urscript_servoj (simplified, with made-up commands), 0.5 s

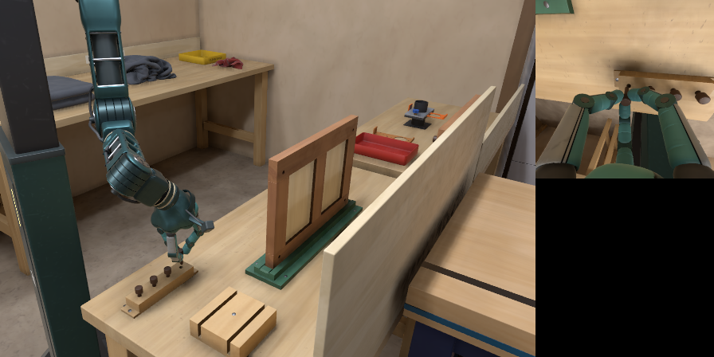R joints 104 12 79 46 -101 95, 93 -338 852, 13 15 -98, -98 17 -11, 9, tips 0 -11 151, 12 7 151, -12 7 151. Torso joints 792. Base. Camera -242 -1106 1422, 54 73 -43, 81 -58 3
servoj([1.8066, 0.2158, 1.3772, 0.8091, -1.7591, 1.6529])
rq_move(240)
set_thumb([0.000, -0.011, 0.151])
set_index([0.012, 0.007, 0.151])
set_middle([-0.012, 0.007, 0.151])
set_torso([0.792])
set_base([0.000, 0.000, 0.0000])

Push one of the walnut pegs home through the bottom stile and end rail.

servoj([1.7514, 0.1031, 1.5546, 0.8632, -1.7837, 1.2468])
rq_move(209)
set_thumb([0.000, 0.015, 0.133])
set_index([-0.022, -0.012, 0.122])
set_middle([0.021, -0.012, 0.123])
set_base([0.000, 0.000, -0.0001])
